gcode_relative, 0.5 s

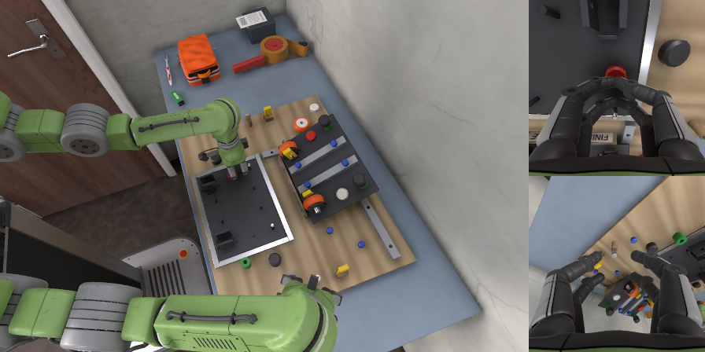R 534 -325 178, 21 23 -95, -74 67 0, 40, tips 18 -28 146, 18 28 146, -18 28 146, -18 -28 147. L 497 103 48, 0 0 -100, 3 100 0, 0, tips 19 2 140, 18 -7 141, -18 -4 144, -18 4 144. Base. Camera 464 -399 856, 11 48 -87, 93 -35 -8

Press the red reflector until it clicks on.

T1 G91 G1 X2.4 Y0.5 Z-1.1 A0.0 B0.0 C0.0 S40.0
T2 G91 G1 X3.8 Y-0.4 Z30.6
T2 M100 (thumb) 0.4 -1.1 1.1
T2 M100 (index) 0.0 1.2 -2.5
